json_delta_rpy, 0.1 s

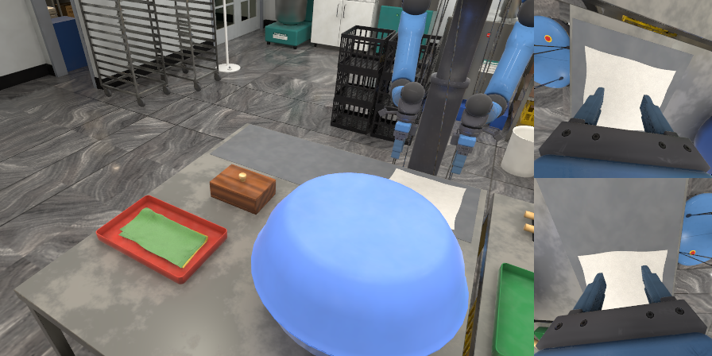R 572 -102 140, 14 0 -99, -99 0 -14, 63. L 573 106 140, 14 0 -99, 99 0 14, 64. Base. Camera 1844 1 846, -73 -37 -58, -46 89 1

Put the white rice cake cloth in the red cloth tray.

{"base": {"forward": 2.0, "left": 11.1, "turn_left": -0.2}}
